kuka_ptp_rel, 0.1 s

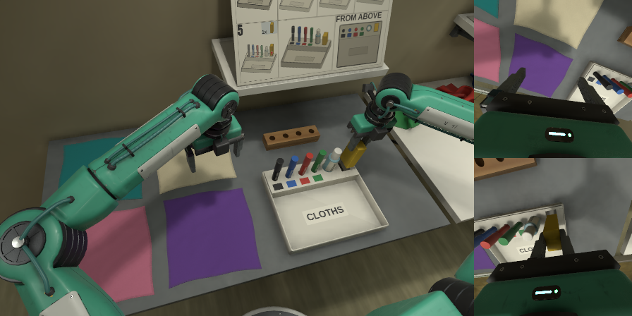R joints 122 71 -115 111 -79 92 -132, 508 -414 951, -1 0 -100, -18 -98 0, 28. L joints 102 17 -86 87 101 -98 71, 591 10 1008, 0 0 -100, 0 -100 0, 110. Torso joints 517. Base. Camera 220 166 1601, 49 -29 -82, -43 -90 6

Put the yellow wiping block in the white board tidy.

R: PTP_REL {A1 -0.38, A2 -0.04, A3 -0.18, A4 -0.03, A5 -0.27, A6 -0.47, A7 -0.03}
R: GRIP(0.0)
